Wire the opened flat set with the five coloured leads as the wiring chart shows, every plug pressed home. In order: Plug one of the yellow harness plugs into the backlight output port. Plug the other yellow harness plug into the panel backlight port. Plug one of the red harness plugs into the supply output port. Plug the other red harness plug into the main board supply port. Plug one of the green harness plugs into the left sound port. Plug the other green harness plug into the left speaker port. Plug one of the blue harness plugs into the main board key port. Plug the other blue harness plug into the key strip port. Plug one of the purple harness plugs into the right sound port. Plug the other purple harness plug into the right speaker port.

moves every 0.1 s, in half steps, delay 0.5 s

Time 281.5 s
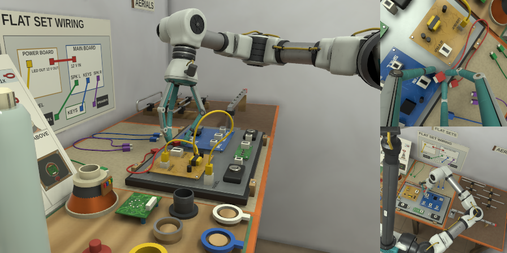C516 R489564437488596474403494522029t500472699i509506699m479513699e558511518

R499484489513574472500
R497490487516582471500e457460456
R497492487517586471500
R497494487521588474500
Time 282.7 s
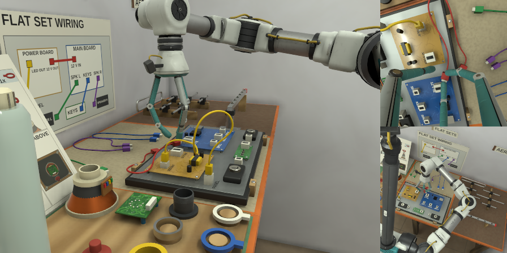C516 R489559434504600496458505590030t500471699i509506699m479512699e545499505

R500502485537586499500e474448430
R500502485537582501500e478456433
R499500489528560503500e484468449
Re491480469
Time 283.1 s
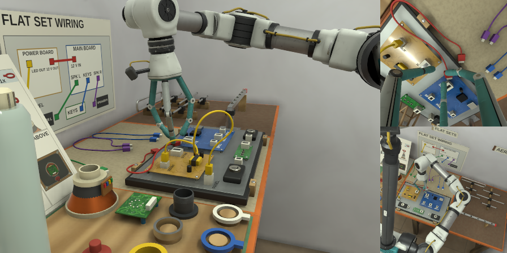C516 R489560434512599508504491600030t500471699i509506699m479512699e539495496

hold
hold
hold
hold
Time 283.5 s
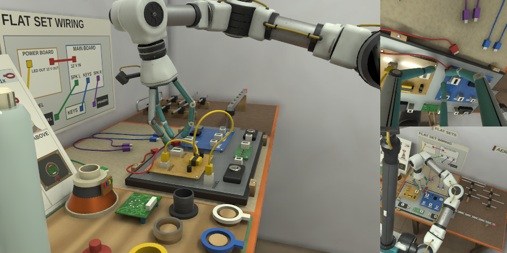C516 R490560432520596520547472584030t500471699i509506699m479512699e535487485

Rt500511501i512507501m511494501
Rt500509502m510494501
Rt500511501i512507500m511493500
Rt500512499i513507499
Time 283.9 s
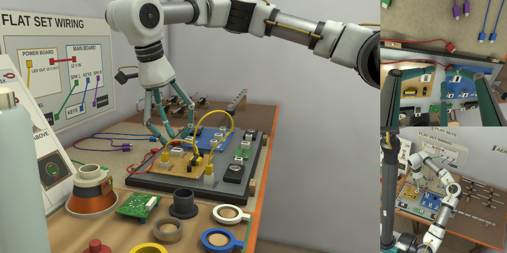C516 R489560432521595523555469577030t500471699i509506699m479512699e534483481

Ri510505500
hold
hold
hold
hold
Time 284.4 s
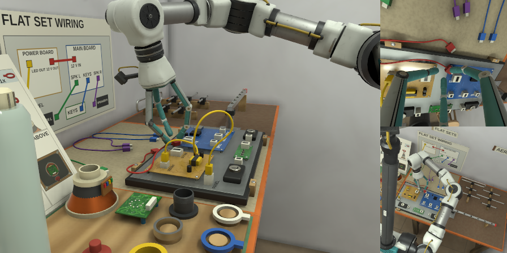C516 R489560432521595523555469577024t500482701i521513700m490506700e534483481

Rt500502500m502499500
hold
hold
hold
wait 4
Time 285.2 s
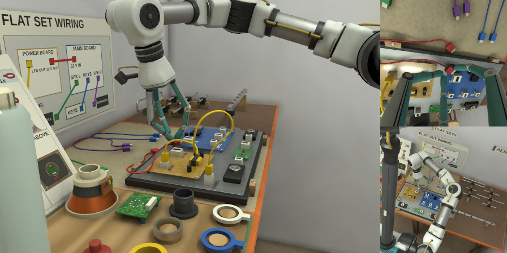C516 R489560432521595523555469577020t500493699i531518700m494503700e534483481

hold
R509510498507502512500
R515520500511504521500
R516526502511504521500
R511526505509502515500
R505522505
R503518503
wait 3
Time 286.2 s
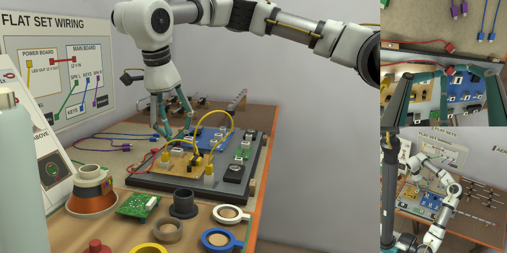C516 R490563433514595527559470575020t500493699i531518700m494503700e536482482

hold
Ri488493500
Ri487493500
hold
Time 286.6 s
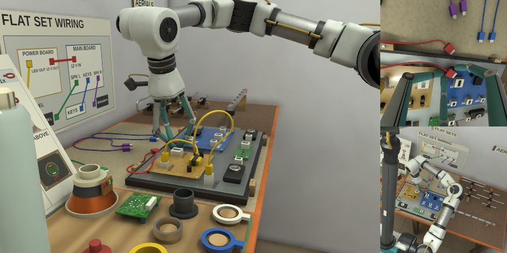C516 R491566434511595528560471575020t500493699i531518700m494503700e536483483

Rt500501500i489494498
Rt500502500i485492497m504500499
Ri483491496m506501498
Rt500503499i481490494m509501497
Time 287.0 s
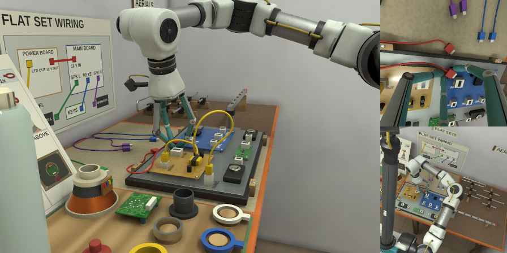C516 R491566434511595528560471575015t500493700i525514700m494503700e536483483

Ri481489494m511501496
Rm513501496
hold
hold
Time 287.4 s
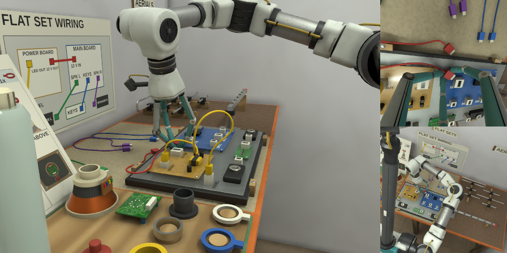C516 R491566434511595528560471574014t500493700i521512701m492503700e536483483

R503478495498500500500
R503460495493498502500
R504452499476492506500
R506456501456488512500
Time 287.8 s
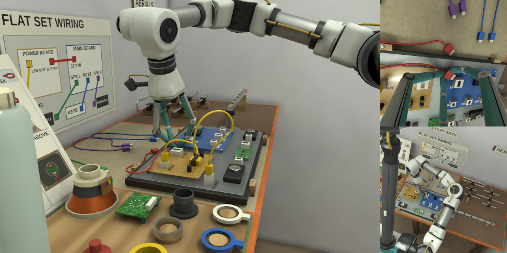C516 R491566434511595529560470574013t500494700i521512701m493503700e536483483

R509466506440482516500
R509472506435480519500
R510476502434480523500
R508480500434480525500
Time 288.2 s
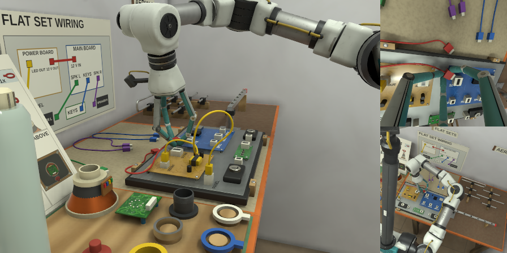C516 R491563433511596527560472575012t500494700i521510701m492503700e536482484

R509484498434480527500e594588610
R509486498433480529500e598596601
R510490494434482531500e601602589
R510494492434484533500e602610577
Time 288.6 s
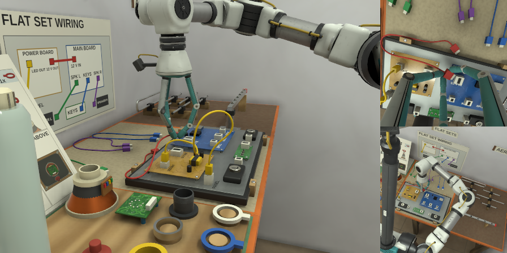C516 R491558432501600498553501585012t500494700i521510701m492503700e545485500

R510496492435484535500
R511498490435484535500
R511502488437486538500
R510504486439488538500
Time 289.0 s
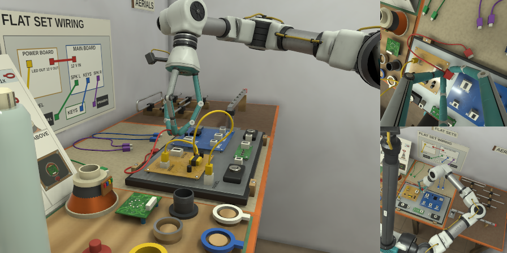C516 R492556430490592462541539583012t500494700i521510701m492503700e559497518

R509512480446492534500
R510518478458496529500
R507518479473498518500
hold
